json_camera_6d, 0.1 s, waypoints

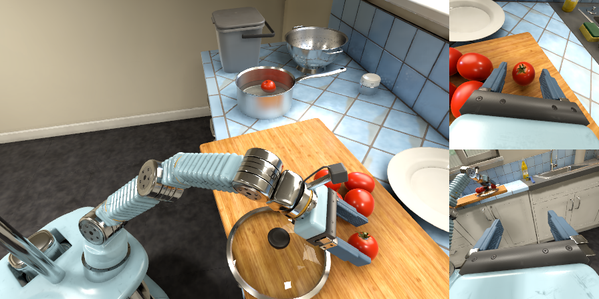R -492 429 303, 100 1 0, -1 72 -70, 94. L 242 162 475, 84 53 13, -31 66 -68, 69. Camera 1430, -6 -73 -68
{"right": {"position": [-0.492, 0.429, 0.303], "rotation": [0.006, -0.697, -0.717, -0.013, 0.717, -0.697], "gripper": 0.094}, "left": {"position": [0.242, 0.162, 0.475], "rotation": [0.451, -0.529, -0.719, -0.311, 0.662, -0.682], "gripper": 0.069}}

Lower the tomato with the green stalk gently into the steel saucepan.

{"right": {"position": [-0.492, 0.428, 0.303], "rotation": [0.005, -0.698, -0.717, -0.013, 0.716, -0.698], "gripper": 0.094}, "left": {"position": [0.253, 0.175, 0.484], "rotation": [0.449, -0.527, -0.722, -0.304, 0.669, -0.678], "gripper": 0.063}}
